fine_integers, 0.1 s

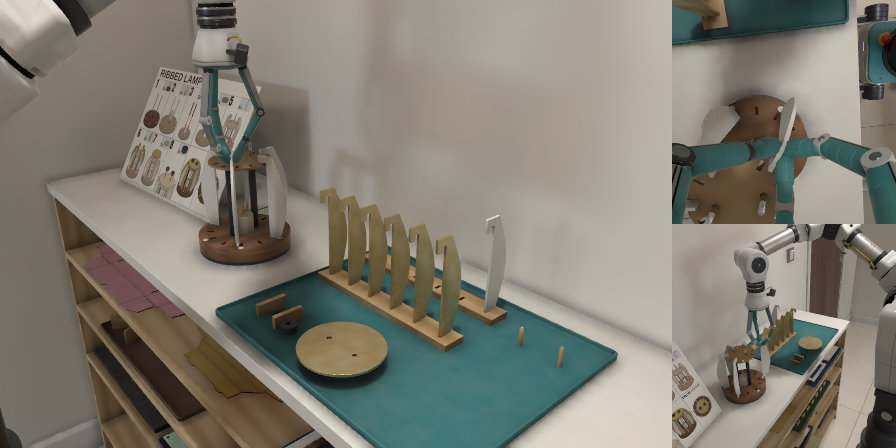R 466 92 202, 1 -1 -100, -84 54 -1, 0, tips 0 -9 199, 4 3 199, -5 3 199. Base. Camera 59 -778 478, 54 75 -39, 81 -58 -1
46643,9161,20242,-14997,27569,-170,38,0,-900,19921,441,265,19900,-461,323,19868,0,0,0

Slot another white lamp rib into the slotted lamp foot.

47899,10457,20149,-14997,27555,-155,393,0,335,19498,-789,-891,19278,828,-521,19291,-2,-7,-1
